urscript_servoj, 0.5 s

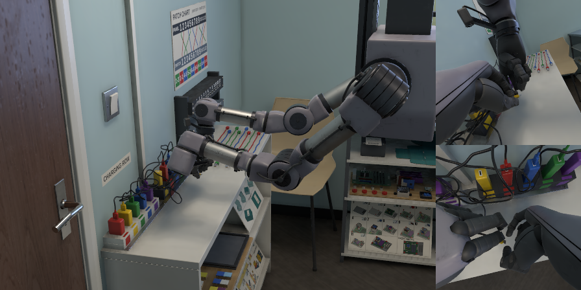R joints 49 -15 50 3 -96 52, 617 -51 89, -44 57 -70, 62 -37 -69, 9, tips 15 29 109, 22 63 109, 5 44 74, -11 40 66, -27 38 59. L joints 38 -11 64 50 -73 -51, 634 -28 97, 1 -52 -86, -52 73 -44, 6, tips 22 -38 125, 21 -52 120, 5 -66 125, -11 -32 67, -26 -32 61. Torso joints 457. Base. Camera -57 1461 785, 35 -87 -34, -93 -37 -3
servoj([0.8577, -0.2661, 0.8684, 0.0501, -1.6722, 0.9109]) # right
rq_move(230) # right
set_thumb([0.015, 0.029, 0.109]) # right
set_index([0.022, 0.063, 0.109]) # right
set_middle([0.005, 0.044, 0.074]) # right
set_ring([-0.011, 0.040, 0.066]) # right
set_little([-0.027, 0.038, 0.059]) # right
servoj([0.6567, -0.1958, 1.1185, 0.8739, -1.2690, -0.8824]) # left
rq_move(239) # left
set_thumb([0.022, -0.038, 0.125]) # left
set_index([0.021, -0.052, 0.120]) # left
set_middle([0.005, -0.066, 0.125]) # left
set_ring([-0.011, -0.032, 0.067]) # left
set_little([-0.026, -0.032, 0.061]) # left
set_torso([0.457])
set_base([0.000, 0.000, 0.0000])

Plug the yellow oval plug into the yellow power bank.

servoj([0.8458, -0.2244, 0.9465, 0.0780, -1.7408, 0.8866]) # right
rq_move(229) # right
set_ring([-0.011, 0.041, 0.065]) # right
servoj([0.6587, -0.1957, 1.1157, 0.8742, -1.2679, -0.8830]) # left
rq_move(255) # left
set_thumb([0.025, -0.069, 0.109]) # left
set_index([0.020, -0.031, 0.107]) # left
set_middle([0.005, -0.065, 0.125]) # left
set_ring([-0.011, -0.033, 0.067]) # left
set_little([-0.026, -0.033, 0.060]) # left
